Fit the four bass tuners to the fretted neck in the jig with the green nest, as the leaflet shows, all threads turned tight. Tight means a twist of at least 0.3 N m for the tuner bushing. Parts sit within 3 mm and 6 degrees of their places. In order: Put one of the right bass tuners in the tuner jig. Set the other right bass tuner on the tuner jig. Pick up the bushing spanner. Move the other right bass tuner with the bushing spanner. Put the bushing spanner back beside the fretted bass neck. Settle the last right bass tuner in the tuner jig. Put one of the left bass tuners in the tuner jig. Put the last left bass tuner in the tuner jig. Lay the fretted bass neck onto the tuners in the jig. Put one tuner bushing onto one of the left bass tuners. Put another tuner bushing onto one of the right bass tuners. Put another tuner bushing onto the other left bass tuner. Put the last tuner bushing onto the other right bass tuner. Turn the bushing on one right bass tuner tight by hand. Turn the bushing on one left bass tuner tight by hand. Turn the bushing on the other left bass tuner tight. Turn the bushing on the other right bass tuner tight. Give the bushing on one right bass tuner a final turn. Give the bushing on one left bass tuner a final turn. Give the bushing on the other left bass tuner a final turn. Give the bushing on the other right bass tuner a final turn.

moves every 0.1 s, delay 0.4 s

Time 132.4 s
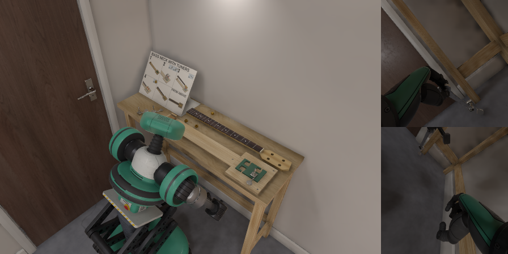C541 R518917525519597516451495587018t517524606i517570608m507543574r490541566l479539559e535812438 L419916569461577551547564439000t515460623i523446625m507445626r490457555l478458551e405825524

L500498511
L500498511501500500500
L499498510
L498498508
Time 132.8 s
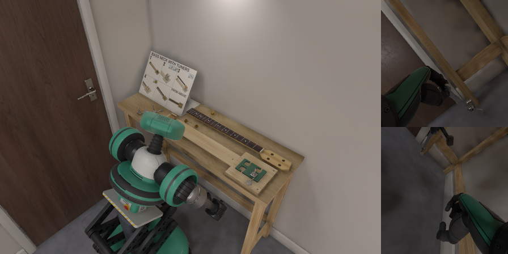C541 R518917525519597516451495587018t517524606i517570608m507543574r490541566l479539559e535812438 L419915574460576551546565440000t515460623i523446625m507445626r490457555l478458551e406824526

L497498506
L497498504
L498499503
L497499502
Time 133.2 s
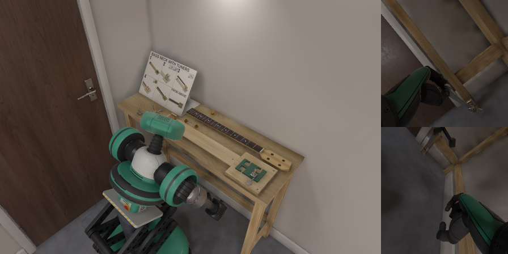C541 R518917525519597516451495587018t517524606i517570608m507543574r490541566l479539559e535812438 L419914579460576552546565440000t515460623i523446625m507445626r490457555l478458551e406824528

L498499502
L497499503
L498499503
L497499503
